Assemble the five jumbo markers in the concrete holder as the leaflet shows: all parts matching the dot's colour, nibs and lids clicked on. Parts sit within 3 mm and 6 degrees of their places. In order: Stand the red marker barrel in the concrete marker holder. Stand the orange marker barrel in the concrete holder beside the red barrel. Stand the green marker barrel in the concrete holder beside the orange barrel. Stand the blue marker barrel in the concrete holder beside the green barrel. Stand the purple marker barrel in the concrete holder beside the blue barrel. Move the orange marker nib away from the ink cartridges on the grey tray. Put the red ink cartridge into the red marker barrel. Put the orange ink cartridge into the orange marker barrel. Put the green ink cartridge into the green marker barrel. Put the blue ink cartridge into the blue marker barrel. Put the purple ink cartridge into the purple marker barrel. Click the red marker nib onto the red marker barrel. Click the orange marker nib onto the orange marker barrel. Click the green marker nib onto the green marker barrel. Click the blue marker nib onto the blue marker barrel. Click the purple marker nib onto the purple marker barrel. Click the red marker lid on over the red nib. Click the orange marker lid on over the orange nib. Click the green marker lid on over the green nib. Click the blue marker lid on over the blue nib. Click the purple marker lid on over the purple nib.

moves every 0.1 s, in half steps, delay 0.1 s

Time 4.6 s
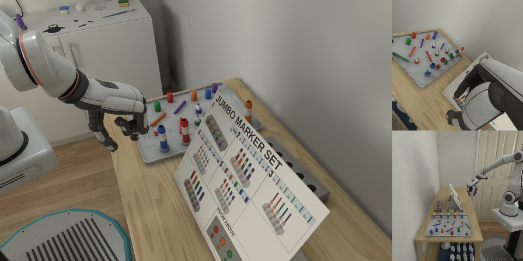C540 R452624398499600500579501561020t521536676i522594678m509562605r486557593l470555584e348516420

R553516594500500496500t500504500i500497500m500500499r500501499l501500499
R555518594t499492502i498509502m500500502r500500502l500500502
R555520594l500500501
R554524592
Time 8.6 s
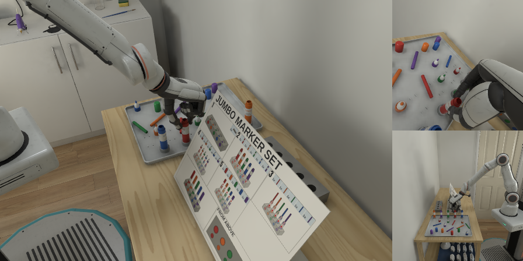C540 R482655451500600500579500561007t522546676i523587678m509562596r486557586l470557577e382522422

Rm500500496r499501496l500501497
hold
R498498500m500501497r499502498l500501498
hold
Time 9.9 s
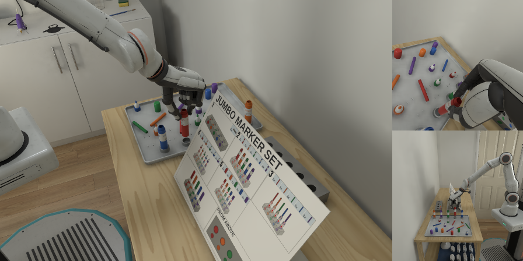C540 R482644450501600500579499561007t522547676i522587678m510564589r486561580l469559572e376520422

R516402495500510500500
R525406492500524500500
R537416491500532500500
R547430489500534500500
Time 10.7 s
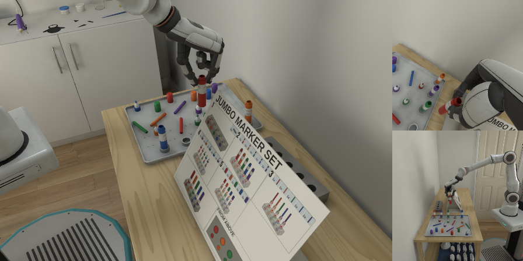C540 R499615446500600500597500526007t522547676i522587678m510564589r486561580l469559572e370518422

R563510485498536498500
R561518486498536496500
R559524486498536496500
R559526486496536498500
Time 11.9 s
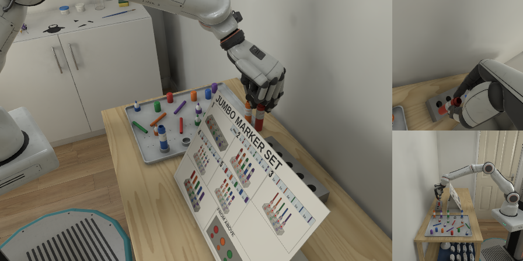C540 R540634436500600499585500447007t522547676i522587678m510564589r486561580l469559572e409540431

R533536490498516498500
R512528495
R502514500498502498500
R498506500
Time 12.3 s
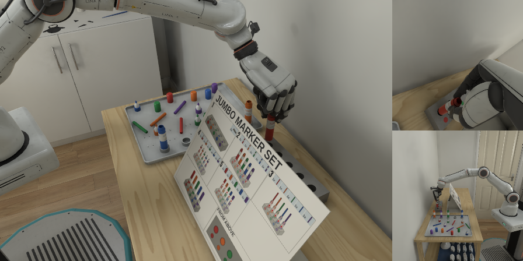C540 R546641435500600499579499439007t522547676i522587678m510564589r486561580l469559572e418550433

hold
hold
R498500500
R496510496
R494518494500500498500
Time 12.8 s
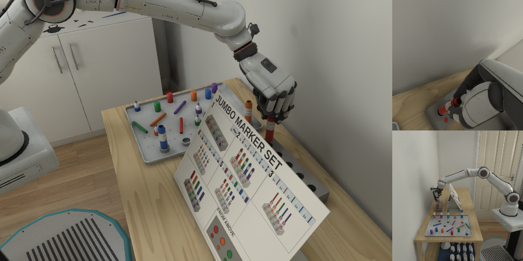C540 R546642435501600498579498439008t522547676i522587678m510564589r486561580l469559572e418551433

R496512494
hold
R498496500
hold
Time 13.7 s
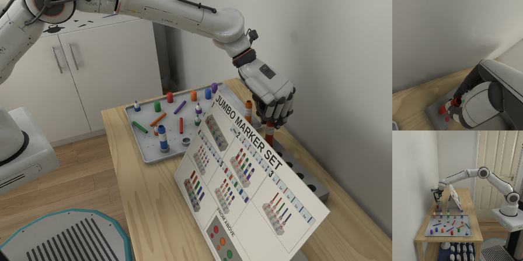C540 R546646434502600498579498439008t522547676i522587678m510564589r486561580l469559572e418551433

R496506498
hold
hold
hold
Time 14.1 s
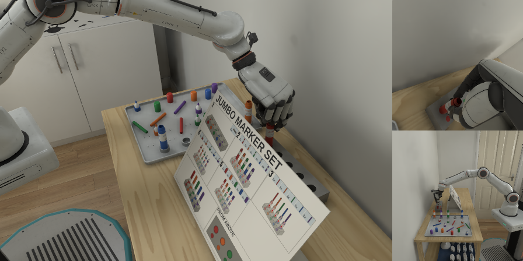C540 R546648433502600498579498439008t522547676i522587678m510564589r486561580l469559572e419551433

hold
R498512502t501518495i503482494m500500501
R498526502t502530489i505471488r500500501l501500501
R498532500t503537486i507464484
R498524500t502528490i505472489r499500500
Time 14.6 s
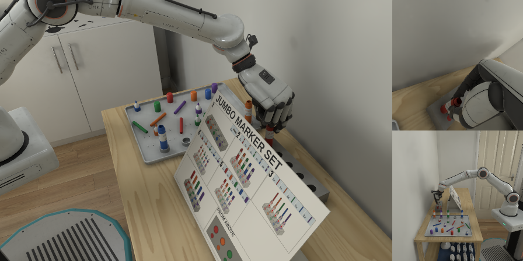C540 R546651434501600498579498439007t522547676i522586678m510564590r486561580l469559573e419553433

Rt501509497i501491497r500500499l500500499
R498500500t501499500i500501500
Rt501498500i500502500
Rt501498500i500502500
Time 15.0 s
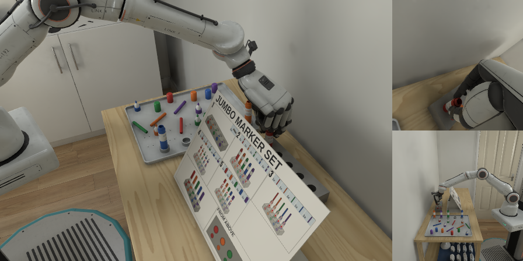C540 R546654433502600498579498439008t521546676i522587678m510564590r486561580l469559572e420554433

Rt501498500i500502500
Rt500494500i499505500m500499502r500499502l500499502
Rt500494500i499506500m500497505r500498506
Rm500499504r500498505l501497507
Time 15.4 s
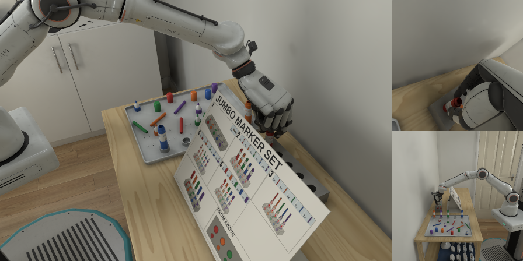C540 R546654433502600498579498439013t522543676i522591678m510564590r486560580l468559573e420554433

Rt500498500m499499510r500498509l501499504
Rr500499507l502497505
Rm499501506r500499506l501498504
Rm500500503l501498504
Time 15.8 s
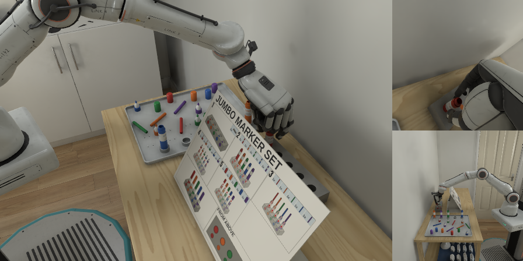C540 R546654433502600498579498439019t521538676i521596678m509561600r486557590l469556579e420554433

Rm500500503r500500502
Rm500500503l500501502
R498494500m500501503
R498480500l500501502
R498460502500498500500
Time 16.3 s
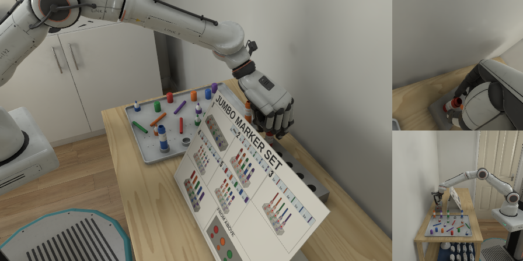C540 R546654433502600498579498439020t521538676i521596678m509561604r486557593l470555583e420554433

R495444512500494500500
R490442525500488500500
R484456555500480502500
R478476581500474502500
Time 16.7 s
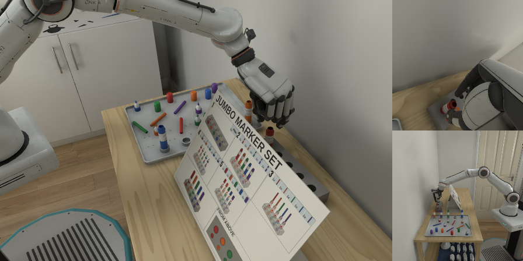C540 R545644436502600498582497443020t521538676i521596678m509562605r486557594l470555585e417549433

R475498592502472502500
R475512592502472502500
R476518588502472502500
R476520584504476500500
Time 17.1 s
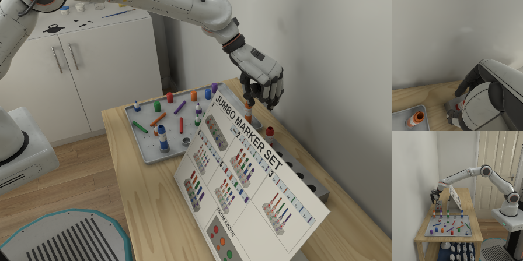C540 R541643455501600499592499460020t521538676i521596678m509562605r486557594l470555585e413546438

R479514567504484500500
R485506547502490500500
R492502524
R495502508502498500500
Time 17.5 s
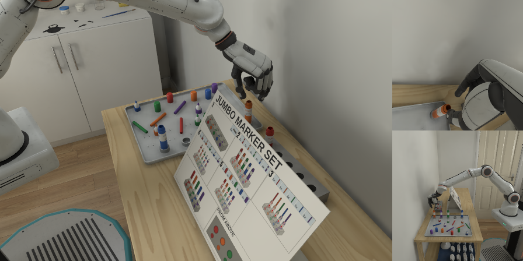C540 R537646470500600499596499473020t521538676i521596678m509562605r486557594l470555585e411546442

hold
R498498498
R498500498
R494518498
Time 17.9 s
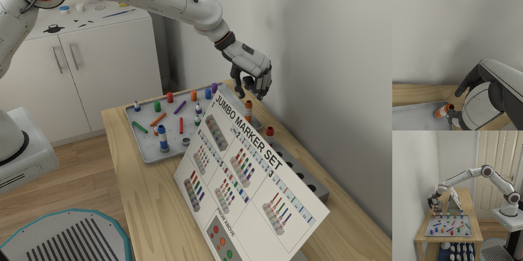C540 R536646471500600500596500474020t521538676i521596678m509562605r486557594l470555585e411546442

R488538497
R490544497
R496534500
R498518500500500500500
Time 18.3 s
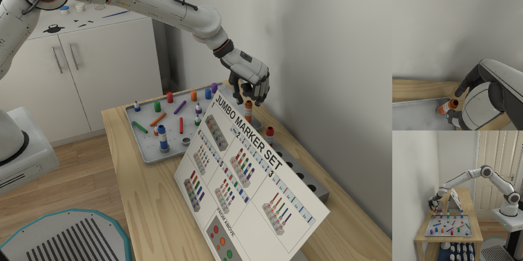C540 R535653471500600500596500474020t521538676i521596678m509562605r486557594l470555585e412547443

hold
hold
Rt500504500i500496500
hold
Ri500495500
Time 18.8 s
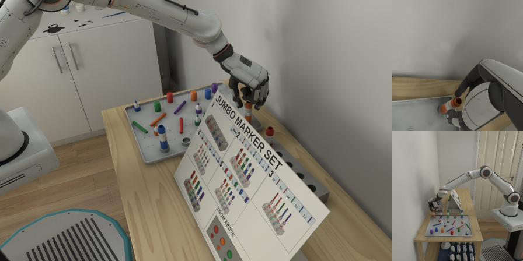C540 R535656471500600500596500474019t521539676i521595678m509562605r486557594l470555585e413548443

Rt500503500i500495500
Ri500495500
Rt500503500i501495500
Rt500503500i501495500
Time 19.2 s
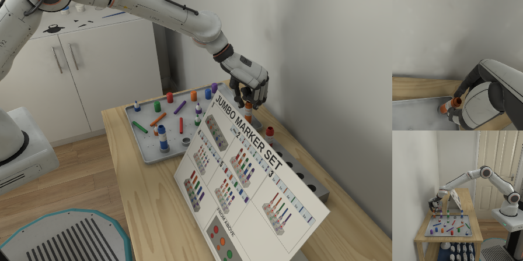C540 R535656471500600500596500474011t522543676i522589678m509562606r486557594l470555585e413548443

Ri501495500
Ri500497499m500500499
Rt500506498i500493497m500500496r500500497l501501497
Rt501512497i501489496m500499495r500500496l501501496
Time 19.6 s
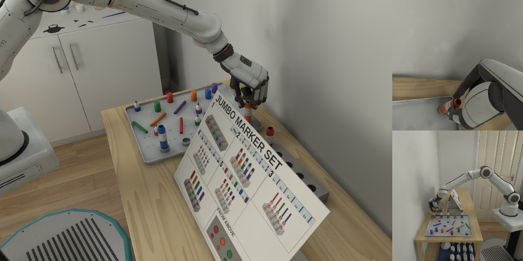C540 R535656471500600500596500474009t522544677i522586679m509562606r486557594l470555585e413548443

Rm500500495r500500496
Rt501512497m500500495r500500496l501501496
Ri502489497m500500496r500500496
Rm500500496r500500496l501501497
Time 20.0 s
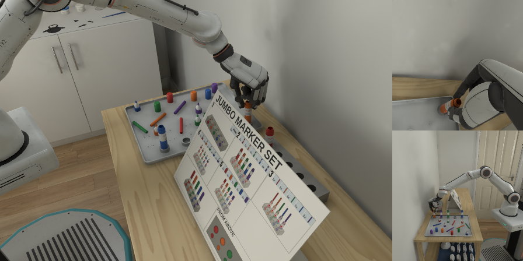C540 R535656471500600500596500474008t522545676i522585678m509562599r486557589l470557580e413548443

Rm500500496r499501496l500501497
hold
R498488498t502514496i502487496m500500496r499501496l500501497
R500468498m500500496r500501496l500501497
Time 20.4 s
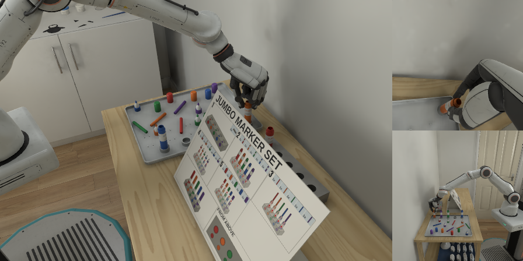C540 R535656471500600500596500474008t521545676i523585678m509562595r486558584l470558576e413548443

R510456497m500501496l500501497
R527456492m500501497r500502498
R546464475500504502500
R564470450500506502500
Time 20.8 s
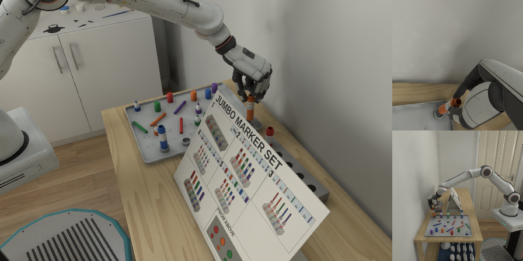C540 R538648470500600500596500474008t522545676i523585678m510563590r486559580l469559573e413547442

R569472427500506500500r499502499
R564474414500506500500
R551478405500508500500
R537484400500508500500
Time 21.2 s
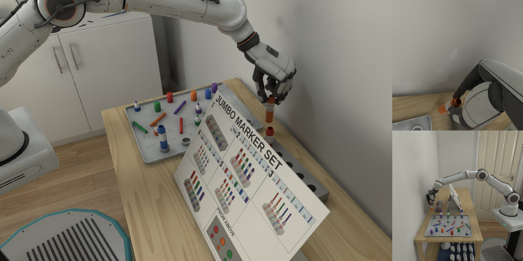C540 R552642456498600500595502469008t522545676i523585678m510563589r485561579l469559572e421557437

R518490395500508498500
R496498393500508500500
R477504408500506500500
R465506427500504500500
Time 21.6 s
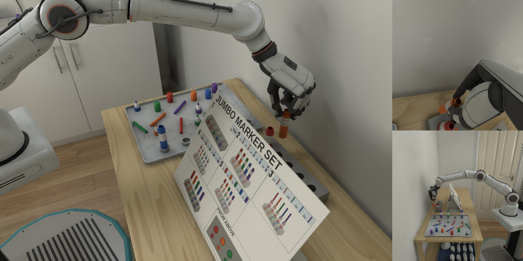C540 R557641433497600500593503464008t522545676i523585678m510563589r485561579l469559572e424559429

R467510454
R481514481
R492512495498502500500
hold
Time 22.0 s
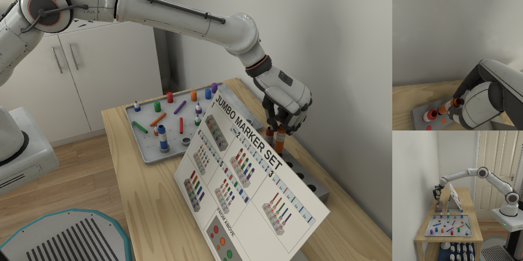C540 R551644422497600501592503462008t522545676i523585678m510563589r485561579l469559572e420552424

R496498502
hold
hold
R498498500
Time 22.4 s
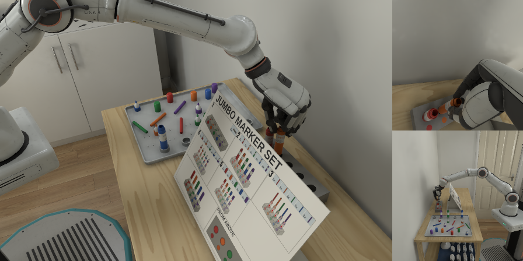C540 R551644422497600500592503461008t522545676i523585678m510563589r485561579l469559572e420552424

hold
R496500500498500498500
R496502500498500496500
R496502500500500496500
hold
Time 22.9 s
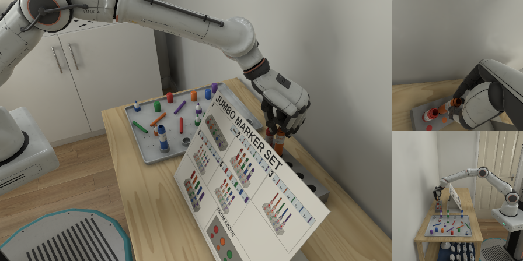C540 R551645422499600500592501461008t522545676i523585678m510563589r485561579l469559572e420552424

hold
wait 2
R496506500
R496514500
R498512500
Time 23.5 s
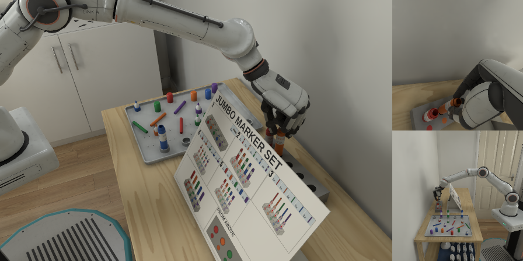C540 R551646422499600500592501461008t522545676i523585678m510563589r485561579l469559572e420552424

Rt503514496m500501500
hold
hold
hold
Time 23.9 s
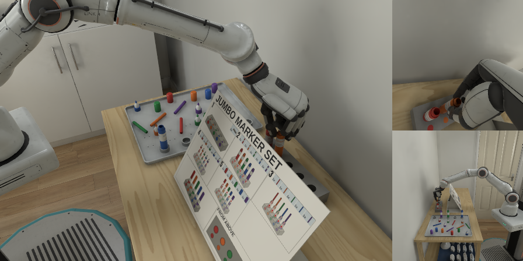C540 R551648422499600500592501461008t523545676i523585678m510564589r485561579l469559572e420552424

hold
R496514500t502523493i503477492m500499501r500500501l501500501
R496528500t504536486i506466485
R498532502t504537485i506464484
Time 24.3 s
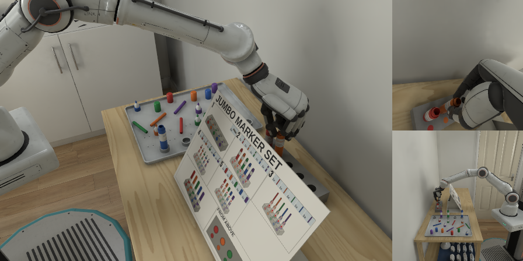C540 R551649422499600500592501461008t523546676i523585678m510564589r485561579l469559572e421553424

R498522502t503528490i505473489
R498510500t501509497i502490497l500500499
R496502500t500499500i499500500
Rt500498500i499501500
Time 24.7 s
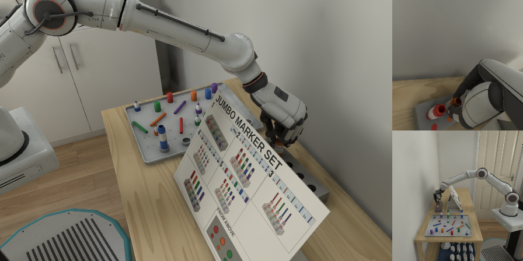C540 R551654422499600500592501461007t523546676i523585678m510563590r486561580l469559573e422554424

Rt500498500i499502500
R498500500t500498500i499502500
Rt500494500i499507499m500500502r500499502l501499502
Rt499493501i499508500m499501505r500497505l500499502
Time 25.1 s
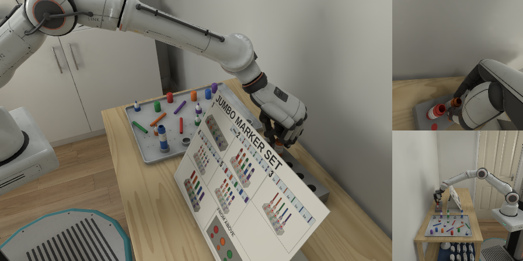C540 R551655422499600500592501461011t522543676i522588678m510563590r486561580l469559572e422555424

Rt499496500m499499506r500499504l501497507
Rt499499500m500496507r500498509l501498504
Rm500498507l502497505
Rm500500504r500499507l501498504
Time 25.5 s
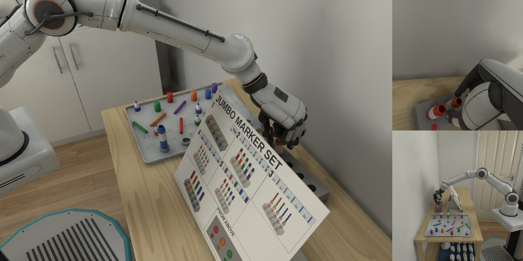C540 R551655422499600500592501461020t522538676i521596678m509561596r486559586l469556578e422555424

Ri500499500m500500503r500500503
Rm500500503r500500502l500500503
hold
R498494500m499501503l501501502
R498476500
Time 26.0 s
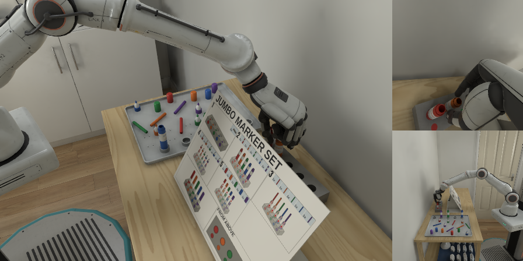C540 R551655422499600500592501461019t521538676i521596678m509560602r486557593l469555583e422555424

R498456502m500501502
R494432504498498498500m500501502l500500501
R489418507
R479406513500498500500
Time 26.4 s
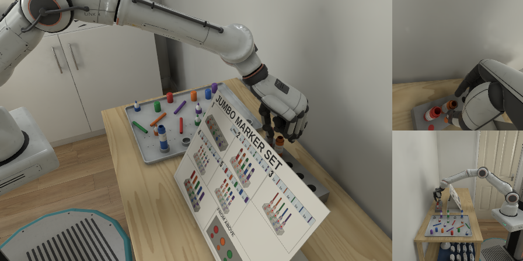C540 R551647422500600499592500462020t521538676i521596678m509561605r486557594l470555584e420551424

R468402520502496502500
R456404529500496502500
R445412536500496502500
R435422545500496502500
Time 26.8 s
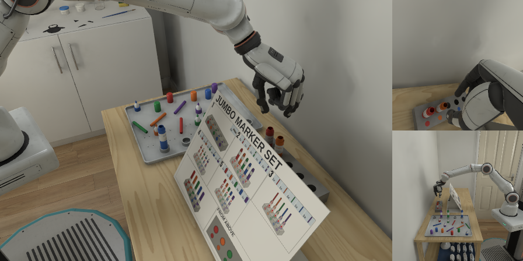C540 R545627426500600500593499464020t521538676i521596678m509561605r486557594l470555585e411541425

R428434549500496502500
R420452554500496502500
R413468560500494502500
R411490562
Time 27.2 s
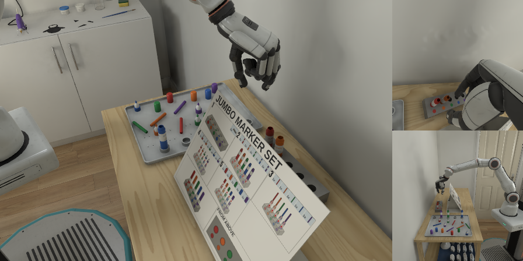C540 R530612437501600499594499466020t521538676i521596678m509561605r486557594l470555585e396530427

R413510560502496504500
R418536556502496504500
R424558549500494502500
R439580540
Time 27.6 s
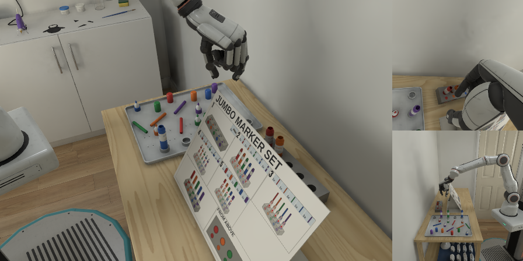C540 R512614450501600500595499469020t521538676i521596678m509561605r486557594l470555585e382523429

R454590531502496502500
R468598520502496504500
R477598512502496502500
R487578507
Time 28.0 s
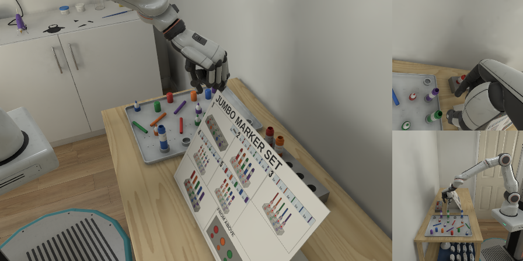C540 R501633456500600499596499473020t521538676i521596678m509561605r486557594l470555585e381523431

R492556503i501500500
R496528500m499500500
hold
Ri499499500m500501500
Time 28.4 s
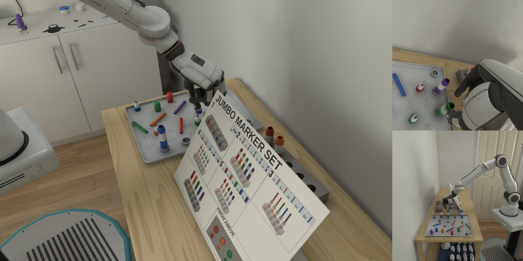C540 R500647458500600500596500473020t521538676i522596678m509561605r486557594l470555585e386525433

hold
R498502498
R498520496
R496538494m499500500
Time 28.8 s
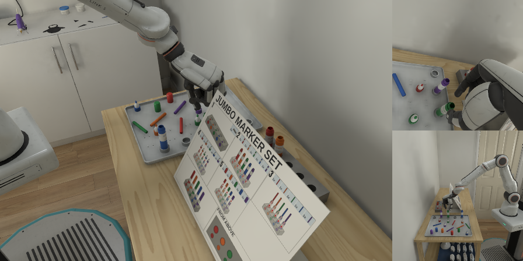C540 R500647457500600500596500473020t521538676i522596678m509562605r486557594l470555585e386525433

R496542496
R498534498
R498518500i501500500
hold
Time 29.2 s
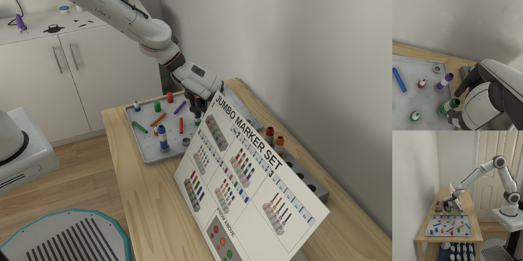C540 R500655457500600500596500473020t521538676i522595678m508562605r486557594l470555585e390527434

hold
Rt500502501i500497500
Rt500504501i500495500
Rt500504500i500495499
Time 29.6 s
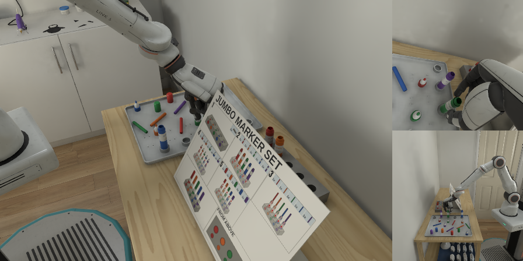C540 R500656457500600500596500473019t521538676i523595678m508562605r486557594l470555585e390527434

Rt500506500i500494500
Rt500506500i500495500
Rt500505500i500496500
Rt500501499i500498499
